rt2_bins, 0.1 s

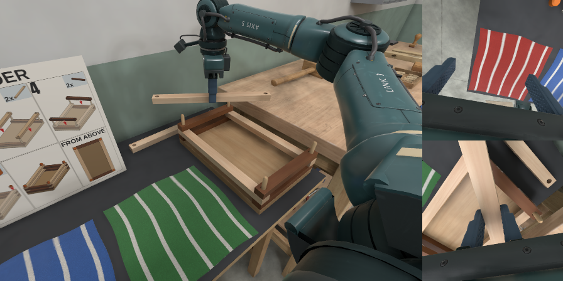R 529 -406 156, 1 1 -100, 82 -57 0, 25. L 437 465 211, 0 0 -100, 0 -100 0, 110. Base. Head -39 38. Camera 97 -54 425, 61 -50 -61, -63 -78 0

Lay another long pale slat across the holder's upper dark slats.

0 122 122 128 128 130 116 216 128 128 128 128 128 128 0 128 128 128 128 128
